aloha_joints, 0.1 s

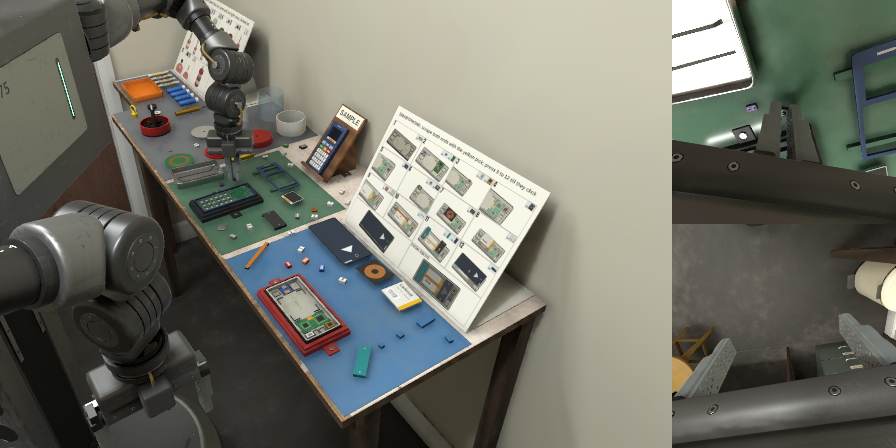R joints 110 51 -121 131 -70 0 -147, 400 -329 178, 0 0 -100, 73 68 0, 110. L joints 81 86 -123 124 -54 -22 38, 254 497 27, 0 0 -100, 99 14 0, 8. Torso joints 786. Base. Camera 666 -714 797, -10 80 -60, 99 12 0
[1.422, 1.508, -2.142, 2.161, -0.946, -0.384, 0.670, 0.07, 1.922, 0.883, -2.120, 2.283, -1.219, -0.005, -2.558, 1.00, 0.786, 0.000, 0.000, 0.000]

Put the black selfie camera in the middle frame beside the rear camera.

[1.501, 1.502, -2.058, 2.219, -1.114, -0.327, 0.798, 0.05, 1.921, 0.882, -2.120, 2.278, -1.218, -0.004, -2.562, 1.00, 0.786, 0.000, 0.000, 0.000]
